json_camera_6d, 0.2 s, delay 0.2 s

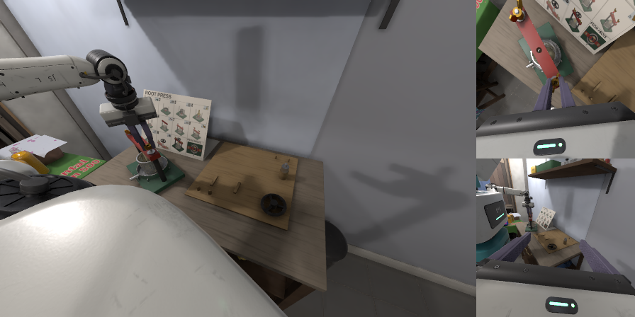R 424 148 48, -55 -40 73, 83 -32 46, 128. L -321 -47 567, -7 63 77, 89 -30 33, 18. Base. Head 43 41. Camera 552, 0 -75 -66
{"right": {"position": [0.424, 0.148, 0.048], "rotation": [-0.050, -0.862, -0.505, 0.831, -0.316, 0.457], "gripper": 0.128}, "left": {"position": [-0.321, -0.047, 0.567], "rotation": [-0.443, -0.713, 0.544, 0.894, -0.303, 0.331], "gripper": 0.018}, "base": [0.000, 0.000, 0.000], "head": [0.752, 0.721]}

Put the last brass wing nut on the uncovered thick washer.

{"right": {"position": [0.424, 0.148, 0.048], "rotation": [-0.050, -0.862, -0.505, 0.831, -0.316, 0.457], "gripper": 0.128}, "left": {"position": [-0.321, -0.040, 0.574], "rotation": [-0.442, -0.713, 0.544, 0.894, -0.302, 0.331], "gripper": 0.000}, "base": [0.000, 0.000, 0.000], "head": [0.750, 0.721]}
